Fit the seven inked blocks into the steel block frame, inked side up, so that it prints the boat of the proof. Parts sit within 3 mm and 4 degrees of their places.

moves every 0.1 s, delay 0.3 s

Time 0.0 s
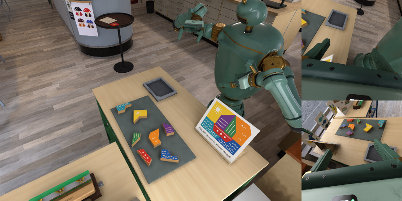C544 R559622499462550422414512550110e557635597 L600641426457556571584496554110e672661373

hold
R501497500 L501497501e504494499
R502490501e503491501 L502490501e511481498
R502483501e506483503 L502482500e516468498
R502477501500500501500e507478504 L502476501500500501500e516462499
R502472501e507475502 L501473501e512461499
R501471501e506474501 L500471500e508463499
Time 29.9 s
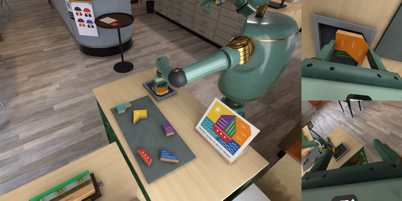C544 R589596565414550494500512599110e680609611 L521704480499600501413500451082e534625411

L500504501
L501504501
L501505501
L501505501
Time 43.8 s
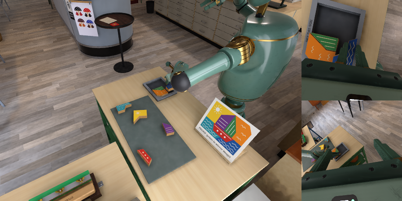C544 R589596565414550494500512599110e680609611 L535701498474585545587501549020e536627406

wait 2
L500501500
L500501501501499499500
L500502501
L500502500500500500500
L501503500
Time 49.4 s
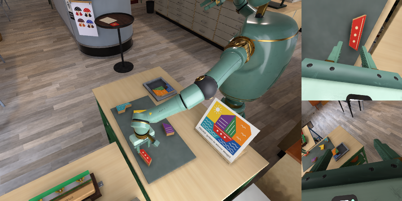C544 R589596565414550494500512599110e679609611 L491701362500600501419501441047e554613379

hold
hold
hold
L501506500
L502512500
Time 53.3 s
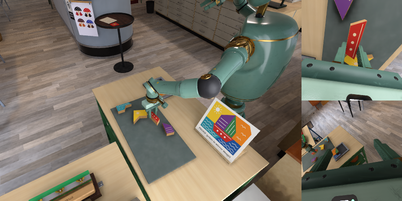C544 R589596565414550494500512599110e679609611 L507697425500600499417499445028e555610378

L513501558501502499500
L512501558e476510531
L512502557500501500500
L512502556500502500500
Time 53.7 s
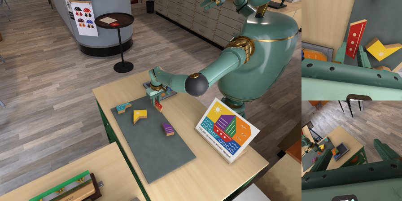C544 R589596565414550494500512599110e679609611 L512697447500600500415500447028e545616388

L513503557
L513503557500501500500
L513503556500502500500
L512503554
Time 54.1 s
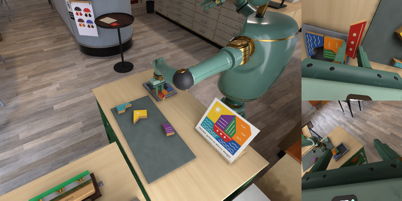C544 R589596565414550494500512599110e679609611 L517699472500600500414500449028e535620406

L511503550501501501500
L509502538501501501500
L506502524
L502503511
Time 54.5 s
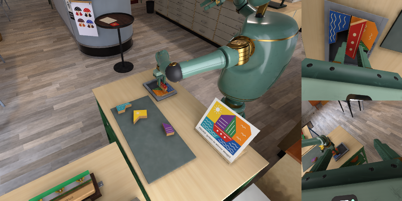C544 R589596565414550494500512599110e679609611 L523700498500600499413500451028e530625426

L501503503
hold
L500500499
hold
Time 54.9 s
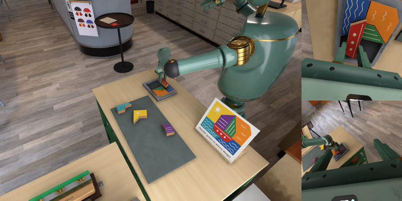C544 R589596565414550494500512599110e679609611 L524702502500600500413500451028e530627433

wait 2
L500502499
L499503499499500501500
L499504500
L500504500
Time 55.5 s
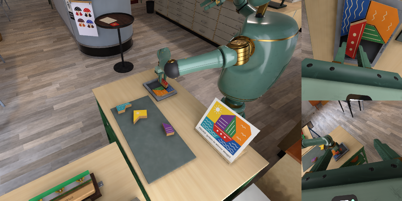C544 R589596565414550494500512599110e680609611 L524703502499600500413499451028e530627432

L501504500
L500504500
L500504500
L500504499
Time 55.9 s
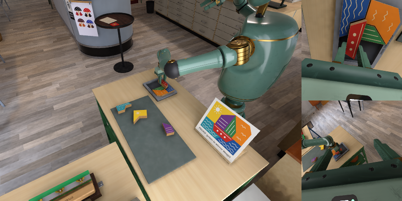C544 R589596565414550494500512599110e680609611 L524704502499600499413499451028e530628433

L500505499e500499500
L500505499
L501505500
L501505499
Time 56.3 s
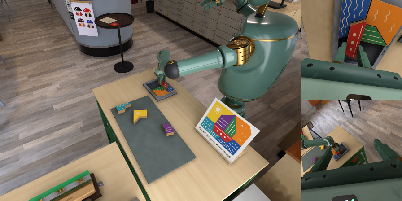C544 R589596565414550494500512599110e680609611 L524707502499600499413499451028e530628433

L501505499
L500505499
L500504500
hold
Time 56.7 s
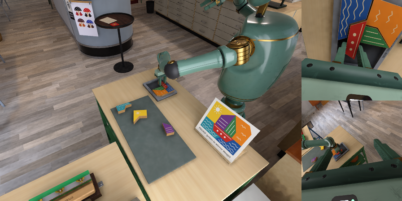C544 R589596565414550494500512599110e680609611 L524709502499600499413499451028e531629434

hold
L500500500501500500515
L500500499500500500506
hold
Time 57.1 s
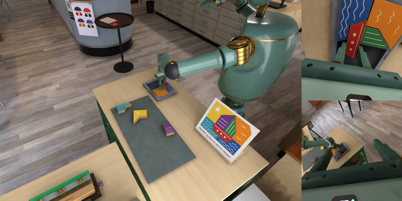C544 R589596565414550494500512599110e680609611 L524710502499600499413498451028e531630434

L501499500
hold
hold
L500498500
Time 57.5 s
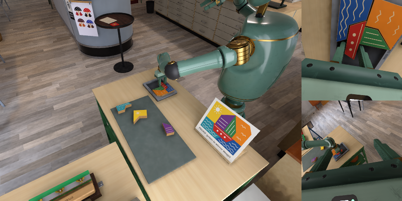C544 R589596565414550494500512599110e680609611 L524710502499600499413498451034e531630434

L500490500
L500482499
L497476496499503499500
L492475492498507498535
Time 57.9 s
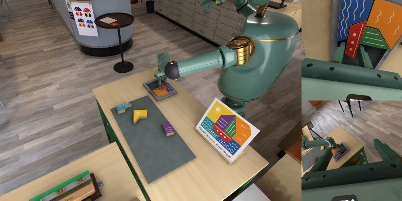C544 R589596565414550494500512599110e680609611 L524708502499600499413498451034e531629434

L482481483494514497500
L471489474491521497500
L463493467489526497500
L459494463488529497500
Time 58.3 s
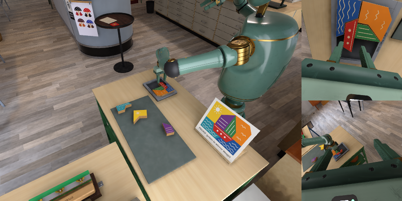C544 R589596565414550494500512599110e680609611 L518698496501600493406499465069e529624431

L458495462487530499500
L458497462486531501500
L458498462486531503500
L458499462486530504500
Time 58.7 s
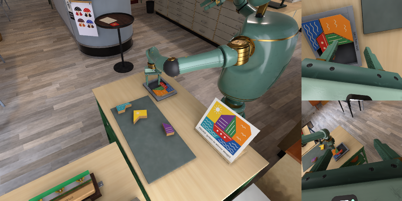C544 R589596565414550494500512599110e680609611 L500696481497597475400499509069e529623430

L458500461487530506500
L457502461488531508500e503502482
L457503461489531509500e504500478
L458504462489530510500
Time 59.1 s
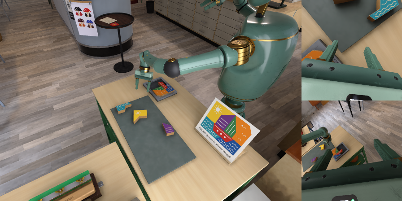C544 R589596565414550494500512599110e680609611 L484696467481591463412500547069e530624427

L459505464491529511500
L462506467493527511500
L471504475495521509500
L482503483497515507500
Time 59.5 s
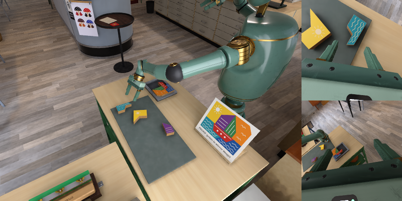C544 R589596565414550494500512599110e680609611 L465698451453581465441501581069e532624417

L492501493
L498500498
L500500501501501501500
hold
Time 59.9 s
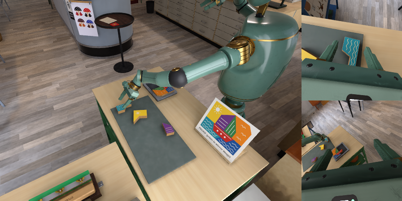C544 R589596565414550494500512599110e680609611 L456699443439575473461501592069e534625411

hold
L497506499
L494513498
L494516498
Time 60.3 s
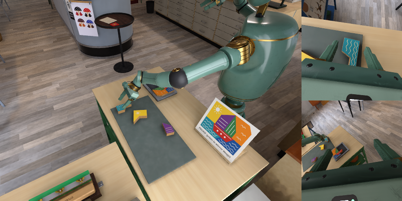C544 R589596565414550494500512599110e680609611 L456700443438574474462500592069e534625411

L497515498
L499511500
L500506500
L501503500
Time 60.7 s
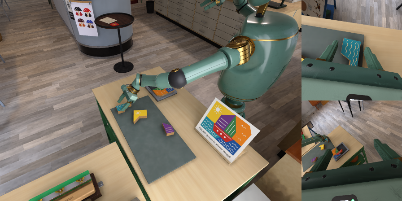C544 R589596565414550494500512599110e680609611 L454706442438574474462500592069e534628414

hold
hold
L500499500500500500476
hold
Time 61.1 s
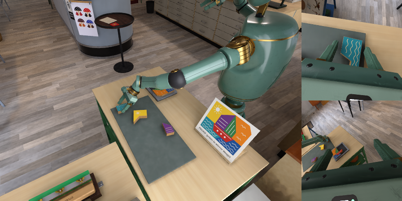C544 R589596565414550494500512599110e680609611 L454708442438574474462500592069e534629415

hold
hold
hold
L500500500500500500493
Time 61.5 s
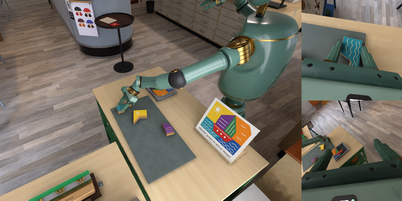C544 R589596565414550494500512599110e680609611 L454708442438574474462500592050e534629415

hold
L501500500500500500504
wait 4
L500492500
L501483500
L504475503500502500500
L509472509500505500500
L518480520500512500500
